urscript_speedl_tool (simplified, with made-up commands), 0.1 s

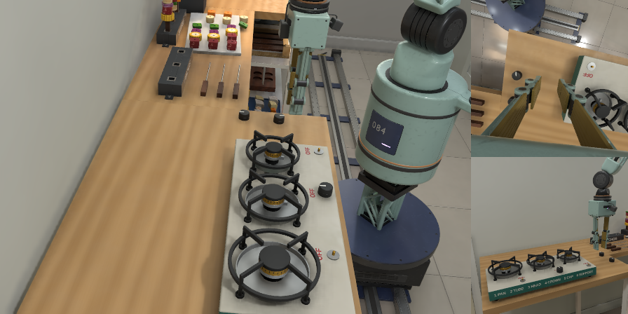R 195 612 1101, 1 100 -3, 3 -3 -100, 42. Base. Camera 743, 4 59 81, 100 -7 0

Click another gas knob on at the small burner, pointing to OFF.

speedl(in_tool([-0.042, -0.245, 0.060, -0.02, -0.07, 0.34]), a=5)
rq_move(194)
set_base([0.000, 0.000, 0.00])
